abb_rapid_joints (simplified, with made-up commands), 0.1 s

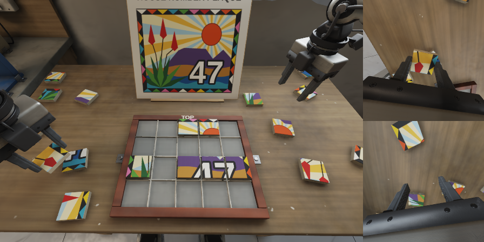R joints 106 58 -113 91 -81 81 -78, 473 -331 66, 0 1 -100, -94 -33 0, 66. L joints 112 83 -113 141 -89 87 -61, 274 283 66, -1 0 -100, 88 -48 -1, 51. Torso joints 383. Base. Head -1 53. Camera 114 -1 388, 61 -1 -80, -2 -100 0
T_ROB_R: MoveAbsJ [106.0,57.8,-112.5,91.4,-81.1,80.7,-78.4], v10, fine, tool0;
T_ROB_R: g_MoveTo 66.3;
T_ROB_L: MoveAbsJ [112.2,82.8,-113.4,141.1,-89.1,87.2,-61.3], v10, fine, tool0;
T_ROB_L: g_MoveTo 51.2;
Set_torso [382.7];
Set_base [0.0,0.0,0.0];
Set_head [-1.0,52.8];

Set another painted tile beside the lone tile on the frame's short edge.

T_ROB_R: MoveAbsJ [103.8,58.0,-112.0,81.5,-81.1,81.1,-92.1], v400, fine, tool0;
T_ROB_L: MoveAbsJ [112.6,78.6,-114.3,141.0,-88.5,85.5,-48.6], v200, fine, tool0;
T_ROB_L: g_MoveTo 45.3;
Set_torso [383.6];
Set_base [0.1,0.0,0.0];
